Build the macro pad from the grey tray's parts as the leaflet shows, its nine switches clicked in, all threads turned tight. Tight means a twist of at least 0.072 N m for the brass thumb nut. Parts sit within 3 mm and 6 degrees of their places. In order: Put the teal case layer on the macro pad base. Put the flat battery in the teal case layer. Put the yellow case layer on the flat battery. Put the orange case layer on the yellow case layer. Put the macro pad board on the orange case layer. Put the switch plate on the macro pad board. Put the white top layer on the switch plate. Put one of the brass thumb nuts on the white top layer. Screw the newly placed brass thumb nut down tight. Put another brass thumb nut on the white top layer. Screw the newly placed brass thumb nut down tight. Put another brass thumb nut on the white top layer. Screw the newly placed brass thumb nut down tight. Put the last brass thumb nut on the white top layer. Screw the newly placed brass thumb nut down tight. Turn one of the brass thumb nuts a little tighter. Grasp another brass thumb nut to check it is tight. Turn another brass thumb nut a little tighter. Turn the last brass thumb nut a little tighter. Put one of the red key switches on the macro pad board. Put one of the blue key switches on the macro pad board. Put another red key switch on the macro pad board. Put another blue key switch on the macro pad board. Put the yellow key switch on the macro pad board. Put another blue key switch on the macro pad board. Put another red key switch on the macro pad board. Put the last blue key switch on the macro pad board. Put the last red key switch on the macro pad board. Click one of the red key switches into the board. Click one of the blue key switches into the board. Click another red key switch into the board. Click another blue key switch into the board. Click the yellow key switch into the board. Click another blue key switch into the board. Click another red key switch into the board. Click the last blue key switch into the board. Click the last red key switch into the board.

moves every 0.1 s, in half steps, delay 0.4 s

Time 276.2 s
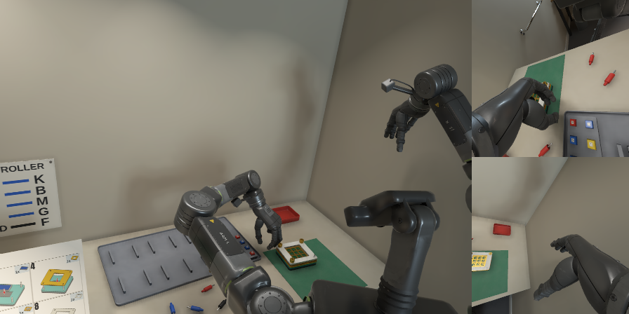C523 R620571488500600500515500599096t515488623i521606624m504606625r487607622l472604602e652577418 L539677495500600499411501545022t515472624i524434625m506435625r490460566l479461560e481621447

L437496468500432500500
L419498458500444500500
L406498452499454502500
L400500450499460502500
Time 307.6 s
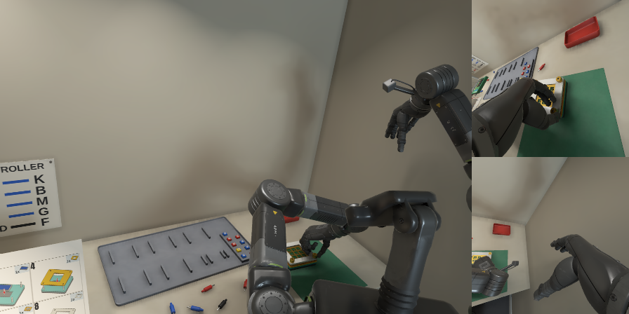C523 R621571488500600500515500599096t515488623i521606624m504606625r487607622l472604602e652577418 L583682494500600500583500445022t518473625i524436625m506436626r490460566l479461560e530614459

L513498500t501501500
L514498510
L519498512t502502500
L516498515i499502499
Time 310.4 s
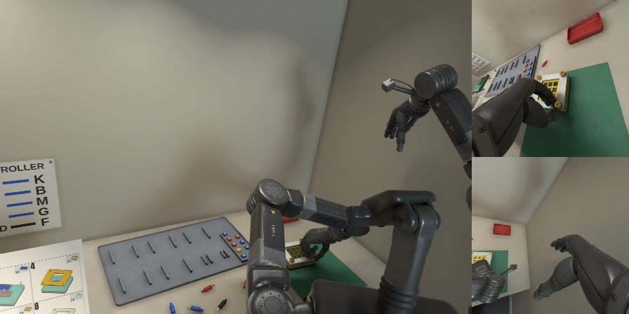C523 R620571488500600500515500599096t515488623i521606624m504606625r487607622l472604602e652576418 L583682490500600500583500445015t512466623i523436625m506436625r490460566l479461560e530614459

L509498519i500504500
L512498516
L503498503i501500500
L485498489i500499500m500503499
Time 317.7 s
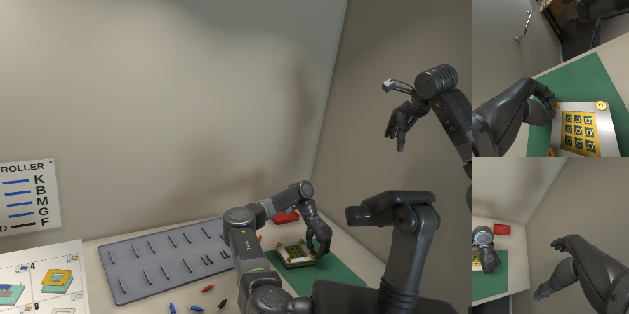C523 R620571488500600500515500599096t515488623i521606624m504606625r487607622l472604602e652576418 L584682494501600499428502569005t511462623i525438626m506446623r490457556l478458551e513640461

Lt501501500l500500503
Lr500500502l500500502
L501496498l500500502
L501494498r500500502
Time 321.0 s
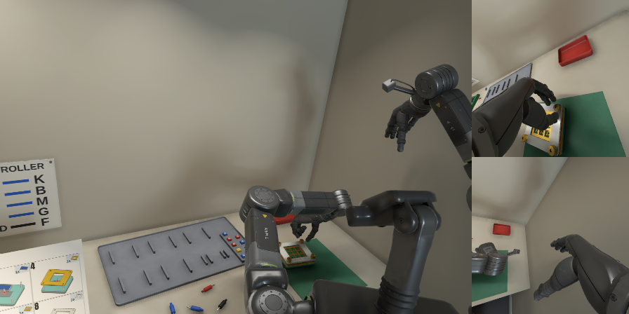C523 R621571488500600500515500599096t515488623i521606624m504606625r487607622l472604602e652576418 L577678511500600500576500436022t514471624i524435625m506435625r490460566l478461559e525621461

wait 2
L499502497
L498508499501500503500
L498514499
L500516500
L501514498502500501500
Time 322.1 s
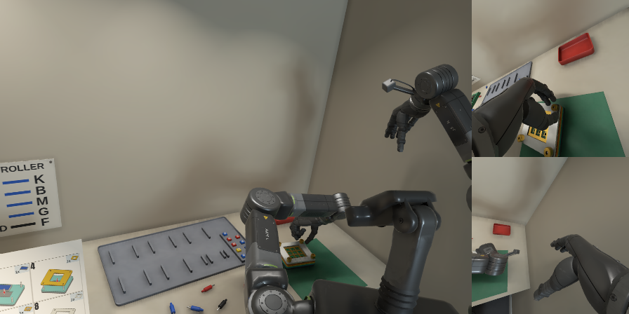C523 R621571488500600500515500599096t515488623i521606624m504606625r487607622l472604602e652576418 L576681512499600501577501436022t514471624i524435625m506435625r490460566l478461559e526622461

Lt501498500i500503500m500502500
Lt501496500i500506500m500504500
Lm500504500
Lt500496500i499506499m500504500
Lt500497500i499505499m500504500
Lt500497500i500501500m500504500
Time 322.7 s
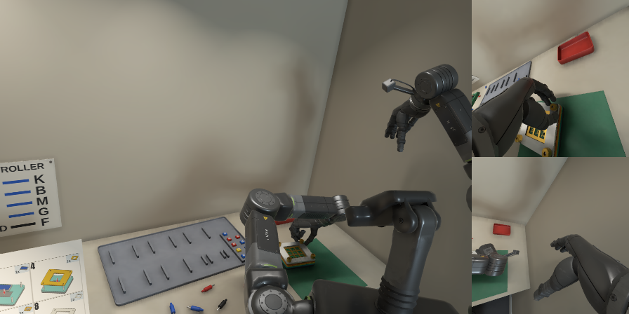C523 R621571488500600500515500599096t515488623i521606624m504606625r487607622l472604602e652576418 L576682512499600501577502436021t515471624i524435626m506436625r490460566l478461559e526623461

Lt500499500i500501500m500501500
Lt501492497i499505498m500503498r500499498l501500499
Lt501487495i498507497m499505497r500500497l501500497
Lt501488496r500500497
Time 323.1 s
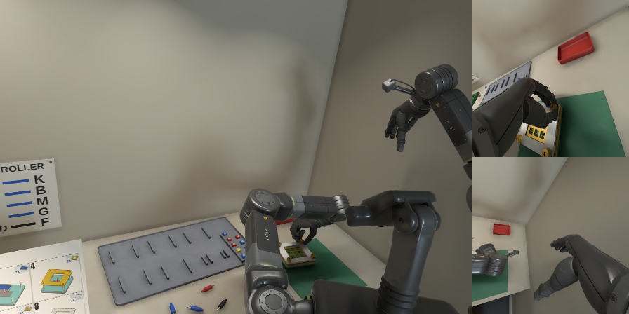C523 R621571488500600500515500599096t515488623i521606624m504606625r487607622l472604602e652576418 L576682512499600501577502436011t515467624i524441625m507441625r490460566l478461559e526623461

Li499507498r500500497l501500497
Lr500500497
Li499508498r500500497l500500498
Lr500500497l500500498
hold
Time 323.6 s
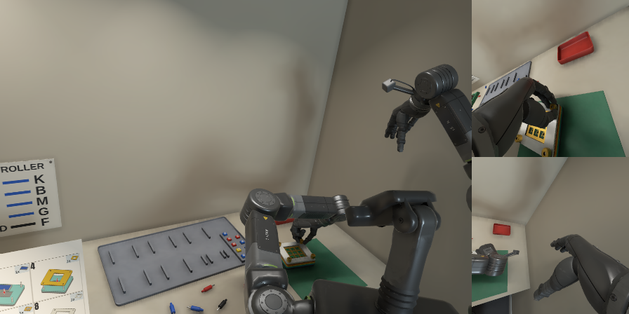C523 R621571488500600500515500599096t515488623i521606624m504606625r487607622l472604602e652576418 L576682512499600501577502436008t515465623i523441625m506443624r490460563l479461556e526623461

Lt500489497r500499498l500499498
hold
hold
L499498497500518500500m500503499r499499498l500499499
L499498497500540500500
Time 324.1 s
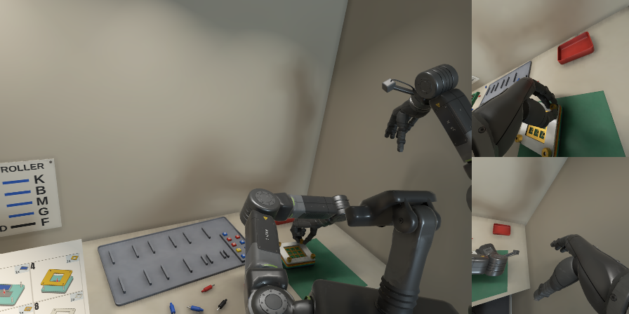C523 R621571488500600500515500599096t515488623i521606624m504606625r487607622l472604602e652576418 L576682512499600501577502436007t516465624i524442625m506443624r491460558l479460553e526623461

L499498497500568500500e439488494
L499498497500588500500t500488496i498509497r500498499l500499499
L499498497500600500500t499486495i498510496m500503499e409496484
L499498497498604499500t498489496i498509497m501501500
L499498497498602499500i498510496e415510478
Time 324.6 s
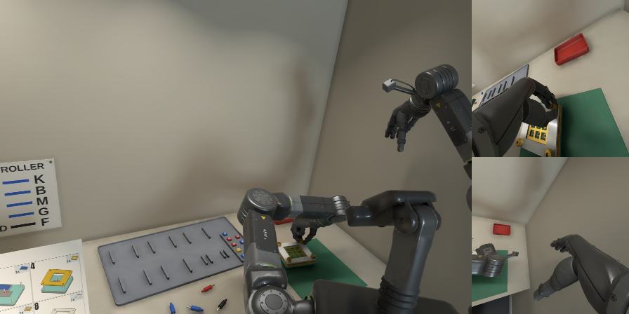C523 R621571488500600500515500599096t515488623i521606624m504606625r487607622l472604602e652576418 L576682512499600501569502428008t516465624i524442626m506443624r490459557l478459552e522623461

L499498497500600500500t497489496
L501498498500596500500t497490496
L501498496500592500500t497489496i497511496e457510483
L501498496501586498500t497488496i497513496m500501500
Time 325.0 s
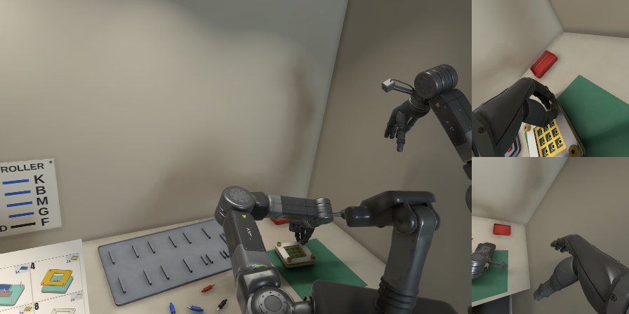C523 R620571488500600500515500599096t515488623i521606624m504606625r487607622l472604602e652577418 L576682512499600501512501401006t517464624i524441626m505445624r490457556l478458551e505622458

L503496497501582498500t496486495i497515495m500501500
L503498497500582500500i497516494
L503498497500586500500t499486495i497518493m500501500e515566513
L503498497500588500500i497519493m500499500e534582519
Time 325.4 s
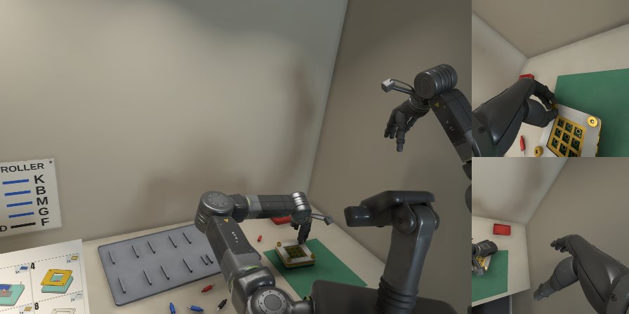C523 R620571488500600500515500599096t515488623i521606624m504606625r487607622l472604602e652576418 L575682512500600501449501414006t518463623i524440626m506446624r490457556l478458551e493624454

L501498498500594500500
L503498497499600502500
L503498497500588500500t497486495i496516494m501498502
L502498494500570500500
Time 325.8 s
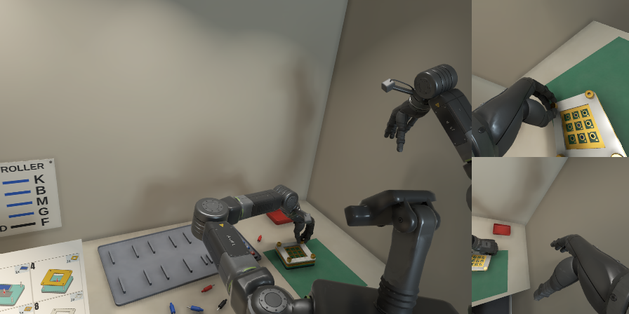C523 R620571488500600500515500599096t515488623i521606624m504606625r487607622l472604602e652576418 L575682512501600501411501455004t516462623i524439626m506448623r490457556l478458551e492632454

L502498494500544500500i496518493m501497502
hold
Li496516494m501495502
L497498495t496487495i495516494
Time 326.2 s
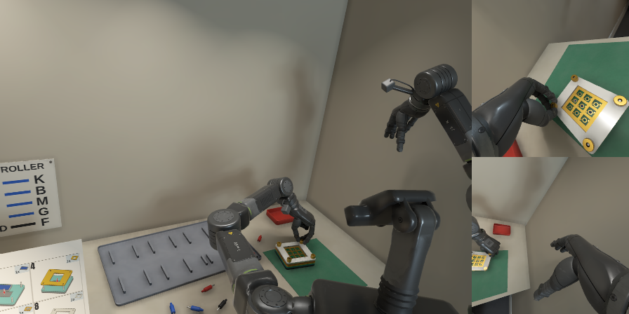C523 R620571488500600500515500599096t515488623i521606624m504606625r487607622l472604602e652576418 L575682513502600500401502515003t516462623i525440626m505449622r490457556l478458551e504641459

hold
Lt498492497i497510496m500498501
Lt500498499i499503499m500499500
Lt501501500i500499500
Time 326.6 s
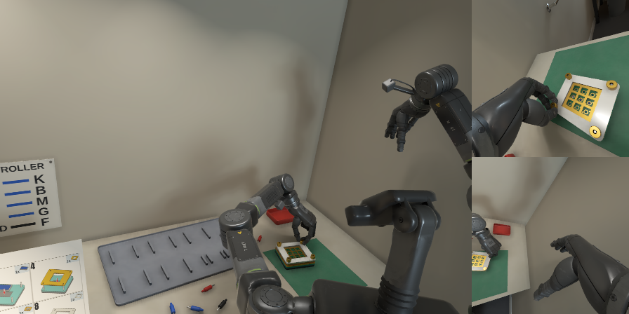C523 R621571488500600500515500599096t515488623i521606624m504606625r487607622l472604602e652576418 L576682513503600500406503533002t516462623i526440626m506449623r490457556l478458551e511641460

Lt501502500i500499500
Lt500502500i500499500m500497500
Lt500502500i500498499m500496500
Lt499507500i500494499m501489501r500501502l500501501
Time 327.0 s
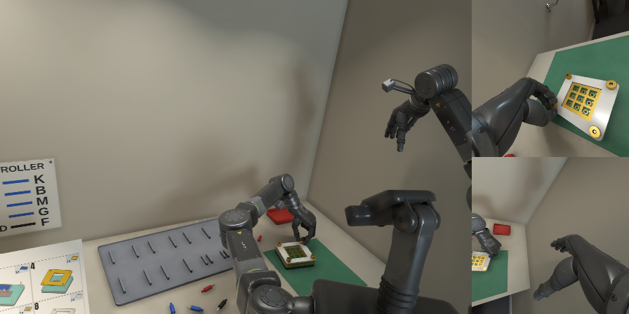C523 R621571488500600500515500599096t515488623i521606624m504606625r487607622l472604602e652576418 L576682513503600500406503533004t516463623i526439626m505448623r490457556l478458551e511641460

Li499495499m501486502r500503503l501503503
Lt499505501i498498500m501485503r500501505l501502506
Lm501487503r500501504l501502505
Lt499501501i498502500r500499505l500500502
L500496500m500502501r500501505l500500502
L500492500m500505500r500501503
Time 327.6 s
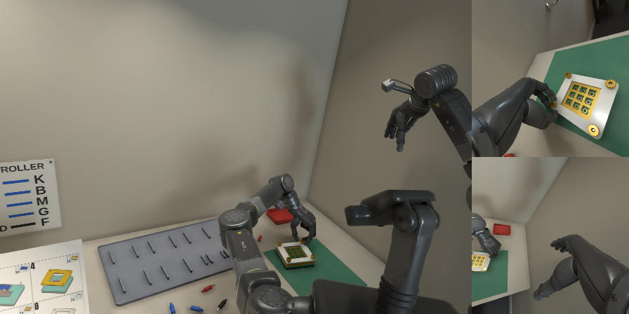C523 R620571488500600500515500599096t515488623i521606624m504606625r487607622l472604602e652576418 L575682513502600499406502533017t516469623i526433625m506441623r490458557l478459552e511641460

L500486500i500502500r500500502
L499482497499496502500r500500501l500500502
L496478492499488502500
L492480485500474500500
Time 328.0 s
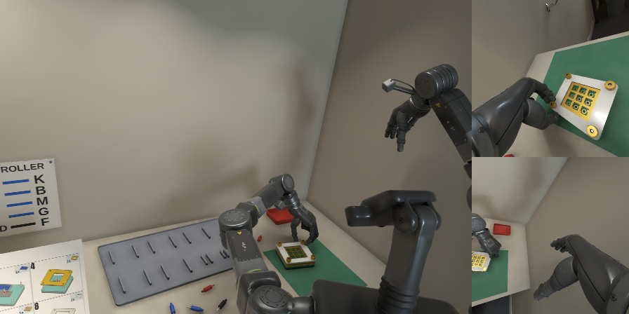C523 R620571488500600500515500599096t515488623i521606624m504606625r487607622l472604602e652576418 L576682512502600499406502534025t515471625i524433626m506430626r490459564l478461556e511641460

L489482476502450501500l501500501e419494477
L483488467502428501500e395488466
L479492460500414500500
L478496457500408500500
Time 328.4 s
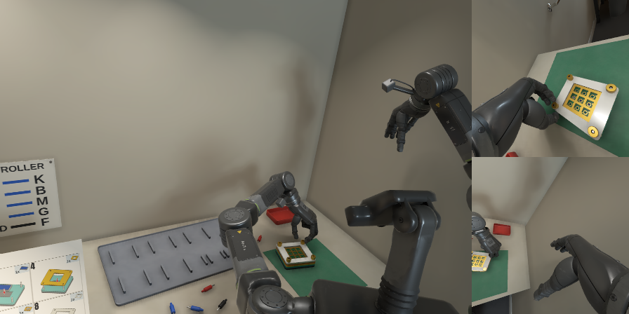C523 R621571488500600500515500599096t515488623i521606624m504606625r487607622l472604602e652576418 L575679512501600499405501530022t515471625i524435626m506434625r490460566l478461559e510640460

L482496457500410500500
L484496457501412498500
L484498457499410497500
L481498459498408499500
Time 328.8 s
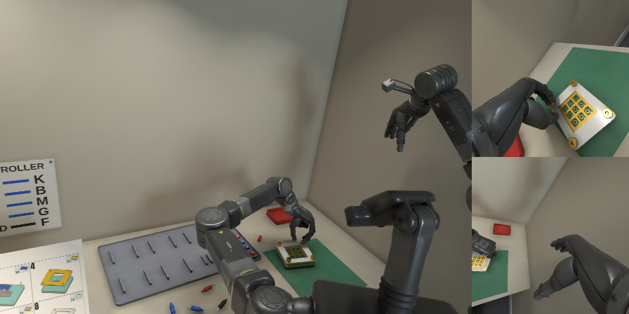C523 R620571488500600500515500599096t515488623i521606624m504606625r487607622l472604602e652577418 L572677507500600501401500487022t515471625i524435626m506434625r490460566l479461560e491637454

L479498458498404499500
L478496457500400500500
L479496458500398500500
L481498459499402502500
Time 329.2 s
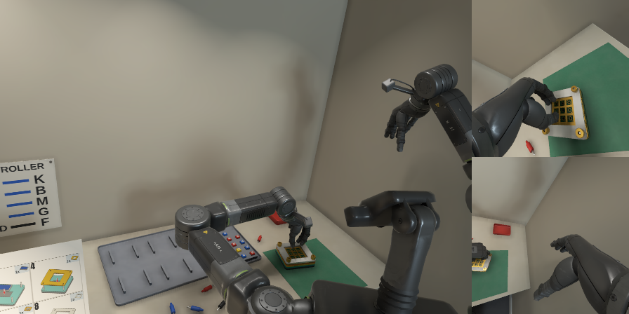C523 R620571488500600500515500599096t515488623i521606624m504606625r487607622l472604602e652577418 L568677499500600501426501432022t515471625i524435626m506434625r490460566l479461560e479632447

L482502463499416502500
L487504473499438502500
L493504483499462502500
L497502491497482501500
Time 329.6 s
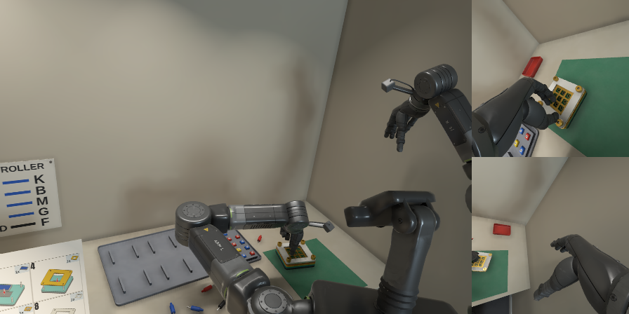C523 R620571488500600500515500599096t515488623i521606624m504606625r487607622l472604602e652577418 L563677490501600501483501401022t515471625i524435626m506434625r490460566l479461560e481630448

hold
hold
hold
hold
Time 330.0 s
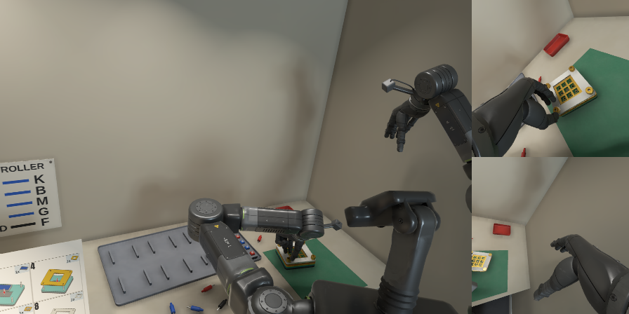C523 R620571488500600500515500599096t515488623i521606624m504606625r487607622l472604602e652577418 L560678485500600501528501404022t515471625i524435626m506434625r490460566l479461560e489630452

hold
L503498499
Le500494500
L503498499
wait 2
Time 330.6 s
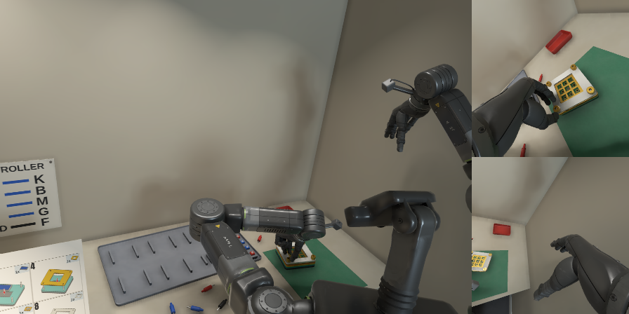C523 R620571488500600500515500599096t515488623i521606624m504606625r487607622l472604602e652577418 L560678485500600500530500405022t515471625i524435626m506434625r490460566l479461560e489630453

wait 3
L501502496502500501500
L499506496
L499512496502500501500
L499516496502500501500
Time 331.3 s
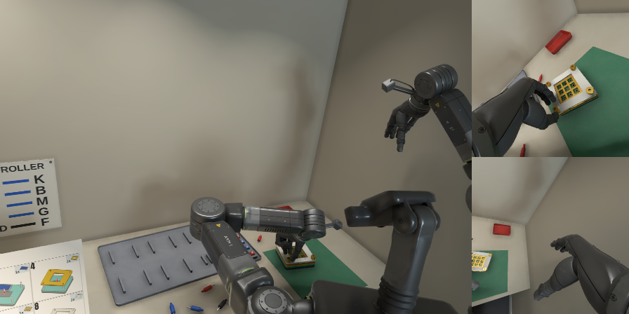C523 R620571488500600500515500599096t515488623i521606624m504606625r487607622l472604602e652577418 L561678485500600500530500405022t515471625i524435626m506434625r490460566l479461560e489629453

L499514496
L501508498
L501502498
hold
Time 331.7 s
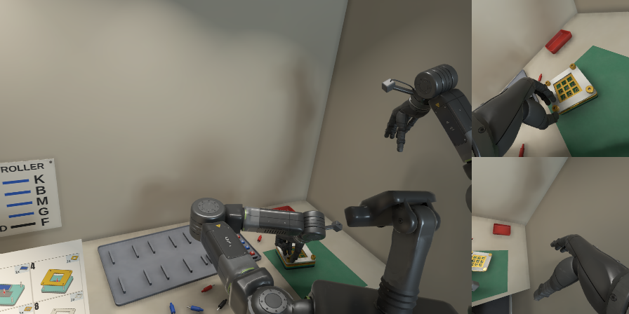C523 R620571488500600500515500599096t515488623i521606624m504606625r487607622l472604602e652577418 L560680485500600501530501405022t515471625i524435626m506434625r490460566l479461560e489630453

hold
hold
L501498498t500494500i500506500m500505500
hold
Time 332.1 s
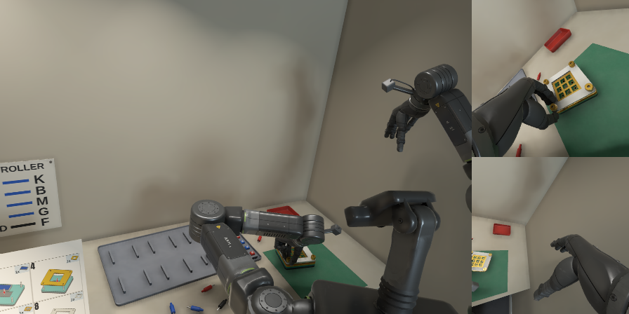C523 R620571488500600500515500599096t515488623i521606624m504606625r487607622l472604602e652577418 L560682485499600501530501405022t515471625i524435626m506434625r490460566l479461560e489631453

Lt500494500i500506500m500505500
Lt500495500i500502500m500506500
Lt501496499i499503499m500502499
Lt501489496i499507497m500504497r500500498l500500498
Lt502486495i499508497m499505497r500500497
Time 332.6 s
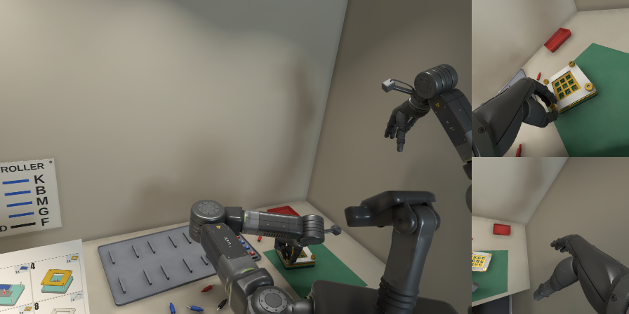C523 R620571488500600500515500599096t515488623i521606624m504606625r487607622l472604602e652577418 L560682485499600501530501405013t515467625i524439626m506439626r490460566l479461560e489631453

Ll501500497
Li498508497r500500497
Lr500500497l501500498
Li498509498r500500497l500500498
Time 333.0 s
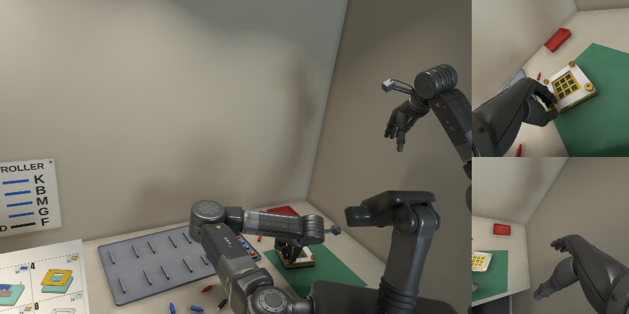C523 R620571488500600500515500599096t515488623i521606624m504606625r487607622l472604602e652577418 L560682485499600501530501405009t515465624i524441626m507441625r490460565l479461559e489631453

hold
Lr500500497l500500498
hold
Li498509497r500499497l500499498
hold
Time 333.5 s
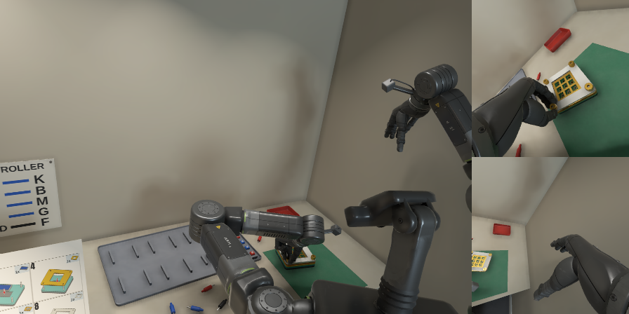C523 R620571488500600500515500599096t515488623i521606624m504606625r487607622l472604602e652577418 L560682484499600501530501405008t514464624i524441626m506442624r490460561l479461555e489631453

hold
L501498498500518500500r499499499l500499499
L501498498500540500500
L499498497500568500500e440500463
L499498497500588500500r500498499l500499499
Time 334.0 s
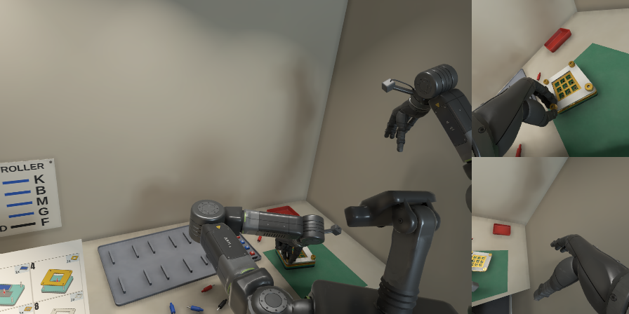C523 R620571488500600500515500599096t515488623i521606624m504606625r487607622l472604602e652577418 L560682485499600501530501405008t514464624i524441626m506442625r491459557l479460553e489631453

L499498497500600500500t500486495i499509496
L499498497500604500500t499484494i498510496
L498498499500600500500t497483494i498512496m501503499
L500498500501594498500t496483493i498513495e471504472
